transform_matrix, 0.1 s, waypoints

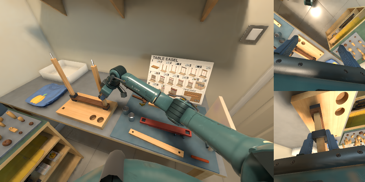R 577 100 152, 26 48 -84, -88 47 0, 35. L 290 300 409, 0 0 -100, 0 100 0, 110. Base. Camera 112 -14 575, 74 -13 -66, -17 -99 0
right matrix: -0.391 -0.883 0.260 0.577 -0.740 0.470 0.482 0.100 -0.547 -0.004 -0.837 0.152; gripper: 0.035
left matrix: -1.000 -0.001 0.000 0.290 -0.001 1.000 0.000 0.300 0.000 0.000 -1.000 0.409; gripper: 0.110
base: 0.000 0.000 0.000

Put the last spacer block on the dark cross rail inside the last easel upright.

right matrix: -0.390 -0.886 0.253 0.577 -0.743 0.465 0.482 0.100 -0.544 0.000 -0.839 0.108; gripper: 0.026
left matrix: -1.000 -0.001 0.000 0.290 -0.001 1.000 -0.001 0.300 0.000 -0.001 -1.000 0.410
base: 0.000 -0.001 0.000
